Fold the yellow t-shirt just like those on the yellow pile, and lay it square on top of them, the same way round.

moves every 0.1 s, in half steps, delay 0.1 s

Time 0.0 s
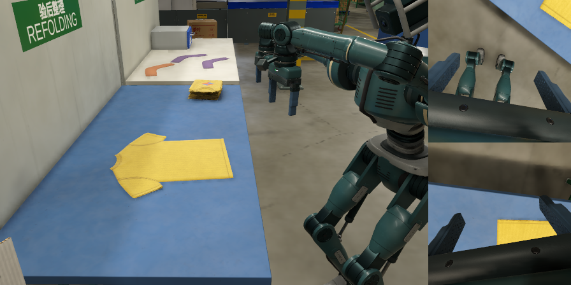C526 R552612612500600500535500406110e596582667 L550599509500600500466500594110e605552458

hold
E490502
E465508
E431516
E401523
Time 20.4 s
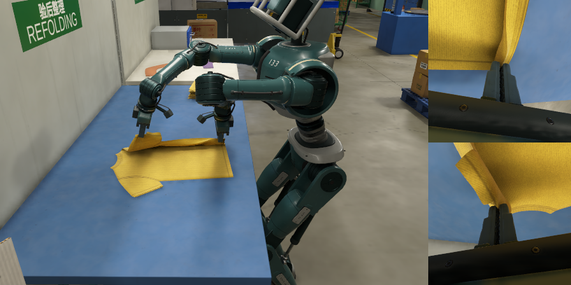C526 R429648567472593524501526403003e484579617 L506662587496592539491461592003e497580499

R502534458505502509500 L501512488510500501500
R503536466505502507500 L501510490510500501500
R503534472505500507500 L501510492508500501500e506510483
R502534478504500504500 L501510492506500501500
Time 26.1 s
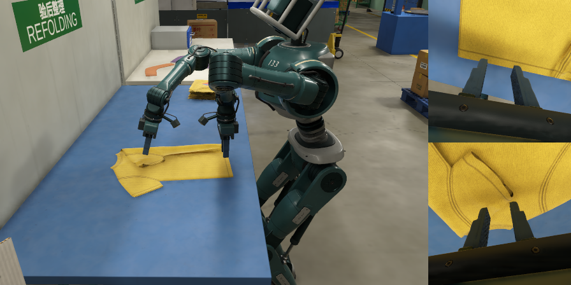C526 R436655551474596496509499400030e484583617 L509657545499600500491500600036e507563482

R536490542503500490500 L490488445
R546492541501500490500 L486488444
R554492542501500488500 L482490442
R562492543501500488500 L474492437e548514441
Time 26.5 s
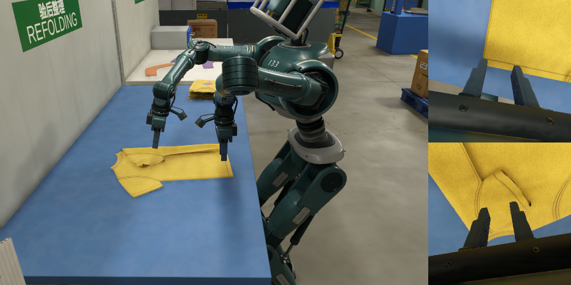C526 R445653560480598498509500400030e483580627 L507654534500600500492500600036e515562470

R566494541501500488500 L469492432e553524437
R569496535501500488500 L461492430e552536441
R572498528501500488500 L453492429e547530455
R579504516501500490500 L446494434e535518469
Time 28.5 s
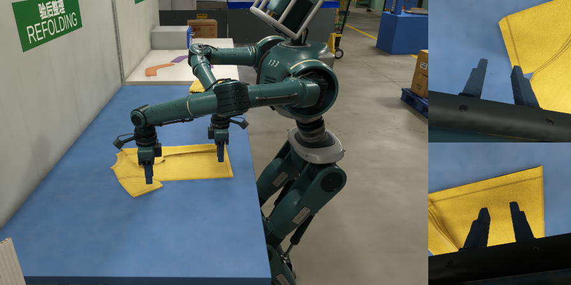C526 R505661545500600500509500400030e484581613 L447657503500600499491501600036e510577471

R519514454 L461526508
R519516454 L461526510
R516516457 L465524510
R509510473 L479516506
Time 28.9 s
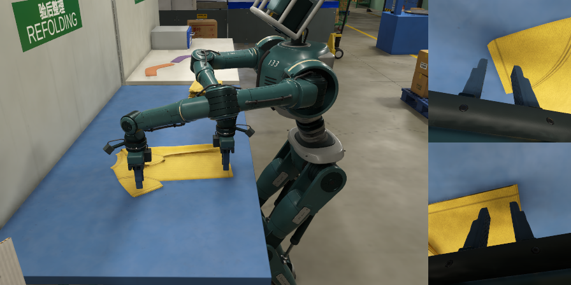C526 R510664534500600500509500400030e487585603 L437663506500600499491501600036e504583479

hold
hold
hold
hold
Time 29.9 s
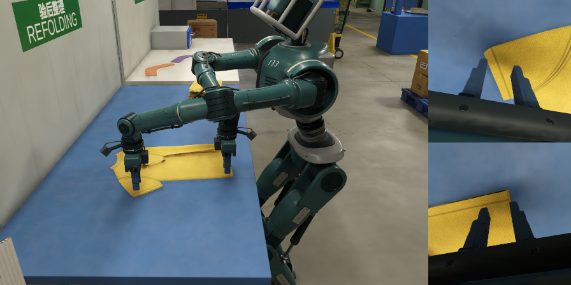C526 R511665532500600500509500400030e489586600 L435664506499600499491501600036e503585482

hold
R500504500 L500504500
R500508502 L500510502
R502510502 L500512504
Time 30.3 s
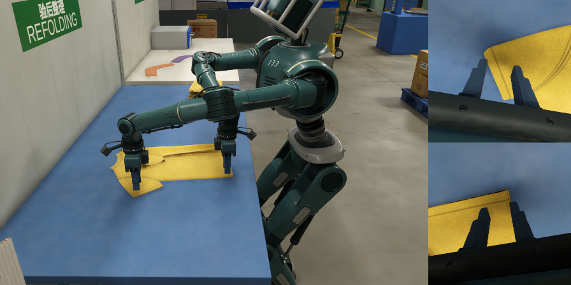C526 R511665532500600500509500400030e489586600 L435665506499600499491501600036e503585482

R502510502 L500512504
R500508500 L500512502502500498500
R500508500 L500512502
R500510502 L498512504
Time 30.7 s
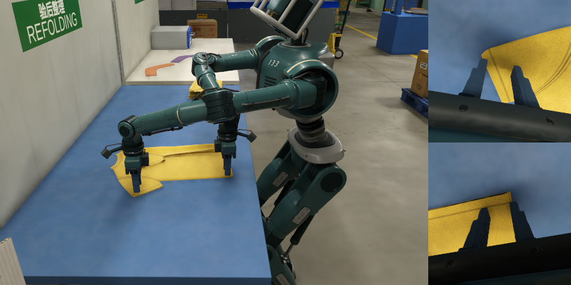C526 R511667533500600500509500400030e489587600 L435667506500600500491500600036e502587482

R500508502
L500504500
hold
hold
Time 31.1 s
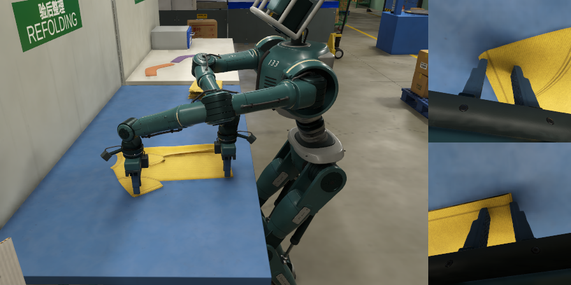C526 R511669533500600500509500400030e489588600 L435669507500600500491500600036e502588483

hold
R500502500 L500502500
R500504500 L500504500
R500506500 L500506500
R500506500 L500508500
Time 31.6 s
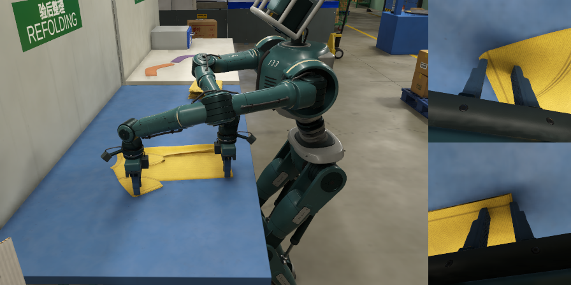C526 R511669533500600500509500400030e489588600 L435670507500600500491500600036e502589483

R502506500 L500508500
R500506500 L500508500
R500506500 L500506500
L500508500
hold
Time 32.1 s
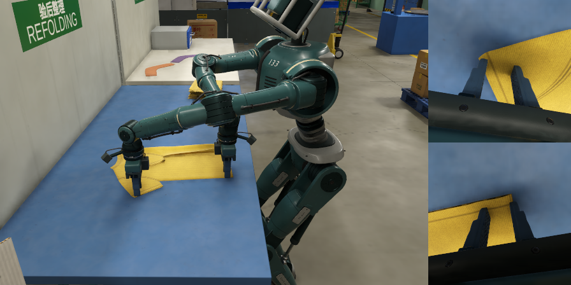C526 R511670533500600500509500400030e489589600 L435671507500600500491500600036e502589484

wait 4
R500506500500500498490 L500508502500500500490
R500506504500500498490 L499506506500500500490
R499506508500500500490 L499506510500500500490
R499506508 L499508510500500498490
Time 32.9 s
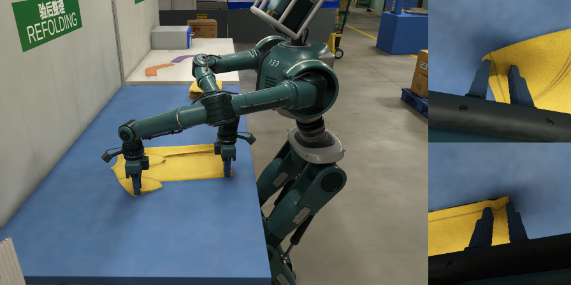C526 R511670533500600500509500400020e489589600 L435671507500600500491500600026e502589484

R499506508500500500497 L499508510
L501508506
hold
hold
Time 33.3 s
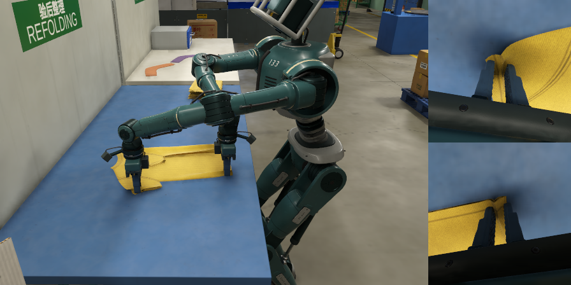C526 R511670534500600500509500400014e488588601 L435671509500600500491501600017e501590485

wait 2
R500506502500500500493 L502508504502500500492
R499506506500500500493 L501508506502500500492
R499506508500500500495 L501508508500500500494
R499506508 L499508508
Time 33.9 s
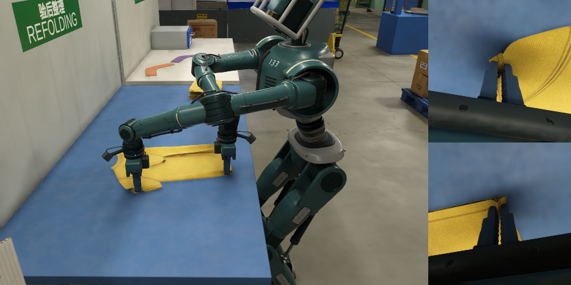C526 R511670535500600500509500400005e488588601 L435671509500600500491500600005e501590485

R499506508 L499508508
hold
R498506504500500498490
hold
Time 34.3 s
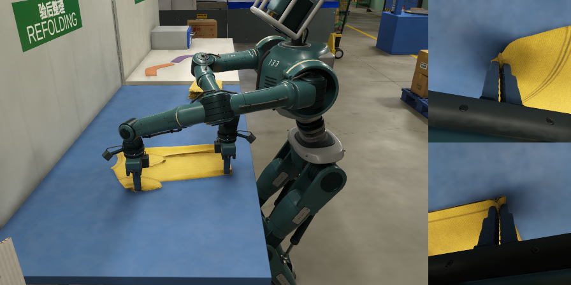C526 R511670536500600500509500400004e488588602 L434671510500600500491500600005e501590486

hold
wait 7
R500504502 L502504502
R500500502 L502494504502502498500
R500494502500500502500 L500480504
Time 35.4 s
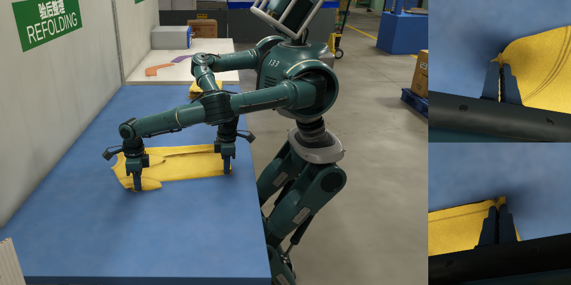C526 R511670536500600500509500400004e487588603 L435671511500600500491500600005e501589486

R500488502 L499468506500500500500
R500486502 L499464508
R500488502498500500500 L499466510498500502500
R500488504496500500500 L499464512496500502500
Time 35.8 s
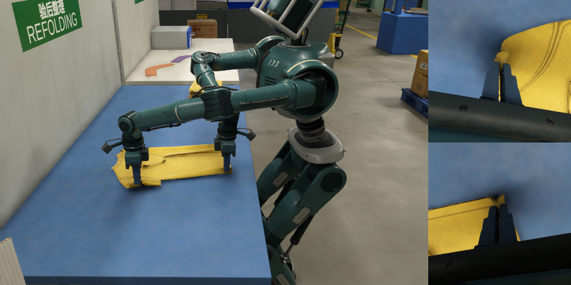C526 R511668536500600499509499400004e487587603 L434664512500600500492500600005e501586485

R499486506494500499500 L498462518496500504500
R501486506492500499500 L498460524496500504500
R501486508490500499500 L497460528493500505500
R499486510490500499500 L497460534493500505500
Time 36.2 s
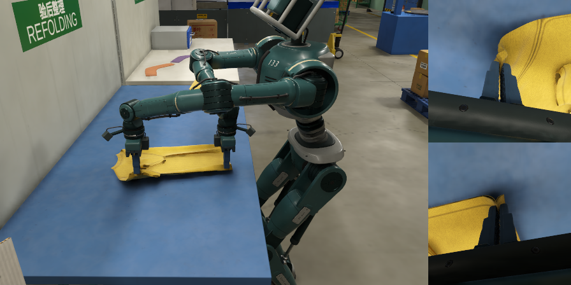C526 R511665538500600494509494401004e486585607 L434656516497600496492503600005e501581486

R499486512490500499500 L496462542491500507500
R499488514488500499500 L495464546491498507500
R498492516486500499500 L495470550489498509500
R498494516484500498500 L494478556489498509500
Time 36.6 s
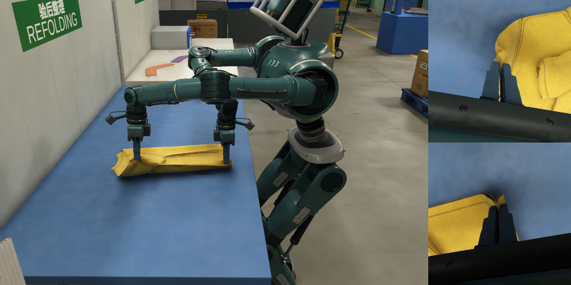C526 R510662540501599486509486401004e484584613 L433648525492599490491509599005e500576491

R500496518484500498500 L496486562489500509500
R500498520484500498500 L494492562489500509500
R500502520484500498500 L494498562489498511500
R500502518482500498500 L494506562489498511500e491494563
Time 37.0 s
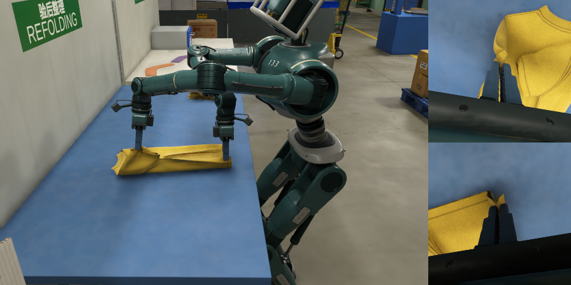C526 R510661544502597475508474404003e483584623 L432645538485597482489517598005e497573501

R498504518482500498500 L496512562489498511500e491502565
R498506518484500498500 L496516558489498511500e491512565
R500508516486500499500 L497524552489498509500e494522562
R501508514486500499500 L495528548491498507500e498524558
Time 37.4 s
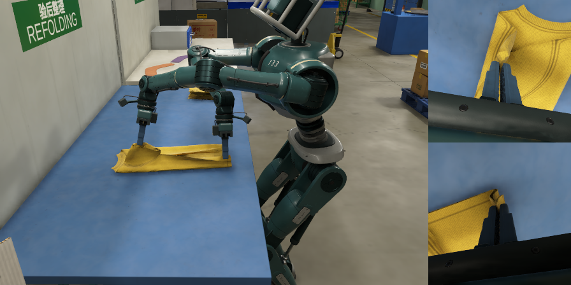C526 R510662548503593463508463407003e482587634 L431648550478594473486524596005e496574514

R499508512488500499500 L496530542491498507500
R499510512490500499500 L496532536493498507500
R501510510492500499500 L499534530493498505500
R501510508492500499500 L498532524495498506500e501538532
